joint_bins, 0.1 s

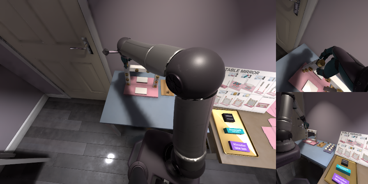R joints -50 28 1 83 -24 36 38, 465 449 260, 0 -1 -100, 88 47 -1, 34, tips 15 22 124, 24 72 125, 6 71 125, -10 40 66, -22 40 60. Torso joints 634. Base. Camera 6 181 745, 49 19 -85, 36 -93 0

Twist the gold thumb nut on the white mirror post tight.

129 129 129 126 129 129 127 84 128 129 128 128 125 128 128 125 129 128 128 128 128 128 128 128 128 128 128
